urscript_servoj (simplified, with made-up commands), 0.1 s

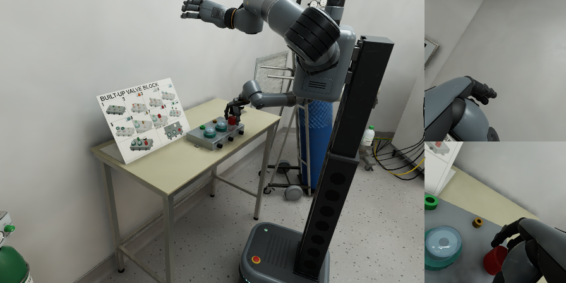R joints 2 23 -54 115 -23 -99 87, 418 -104 930, 0 -2 -100, 81 -58 1, 41, tips 17 7 123, 27 86 125, 6 44 74, -13 41 66. L joints -31 103 63 142 -142 50 -31, 495 168 1438, 74 -64 -21, -67 -67 -32, 96, tips 17 13 122, 29 -106 123, 6 -107 125, -18 -107 121. Torso joints 801. Base. Camera 33 1163 1493, 32 -82 -47, -92 -39 5
right: servoj([0.0341, 0.3928, -0.9374, 2.0153, -0.4044, -1.7328, 1.5265])
right: rq_move(146)
right: set_thumb([0.017, 0.007, 0.123])
right: set_index([0.027, 0.086, 0.125])
right: set_middle([0.006, 0.044, 0.074])
right: set_ring([-0.013, 0.041, 0.066])
left: servoj([-0.5369, 1.8042, 1.0911, 2.4782, -2.4708, 0.8788, -0.5467])
left: rq_move(0)
left: set_thumb([0.017, 0.013, 0.122])
left: set_index([0.029, -0.106, 0.123])
left: set_middle([0.006, -0.107, 0.125])
left: set_ring([-0.018, -0.107, 0.121])
set_torso([0.801])
set_base([0.000, 0.000, 0.0000])

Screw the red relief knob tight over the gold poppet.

right: servoj([0.0349, 0.4130, -0.9007, 2.0234, -0.3823, -1.7175, 1.5086])
right: rq_move(144)
right: set_index([0.028, 0.088, 0.125])
right: set_ring([-0.013, 0.040, 0.066])
left: servoj([-0.5386, 1.7976, 1.0907, 2.4791, -2.4709, 0.8752, -0.5503])
set_base([0.000, 0.000, -0.0021])
